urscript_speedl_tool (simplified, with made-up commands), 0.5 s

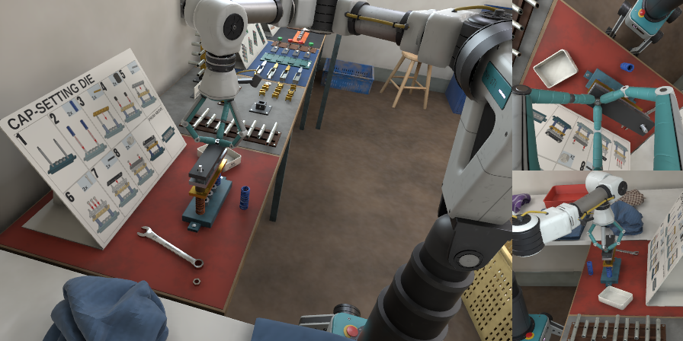R -47 476 703, 0 100 0, -19 0 -98, 11, tips 0 -12 167, 10 6 167, -10 6 167. Base. Camera 597, 6 60 80, 100 -9 0

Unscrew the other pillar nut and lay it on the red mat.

speedl(in_tool([0.001, 0.000, -0.001, 0.00, 0.00, -0.63]), a=5)
rq_move(255)
set_thumb([0.000, 0.006, -0.004])
set_index([-0.007, -0.005, -0.005])
set_middle([0.008, -0.005, -0.006])
set_base([0.000, 0.000, 0.000])
